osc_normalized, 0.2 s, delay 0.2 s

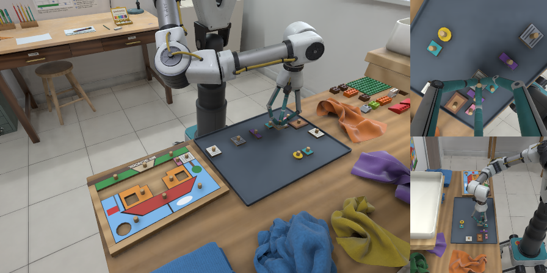R 449 8 776, 0 0 -100, -99 -13 0, 7, tips 0 -8 198, 9 5 199, -9 5 199. Base. Camera 912 -582 1288, -66 39 -64, 52 86 -1

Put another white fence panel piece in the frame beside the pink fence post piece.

[-0.030, -0.277, 0.000, 0.008, -0.004, 0.007, 1.00, 0.000, -0.006, 0.002, 0.000, 0.000, 0.000, 0.000, 0.000, 0.000, 0.000, 0.000, 0.000]
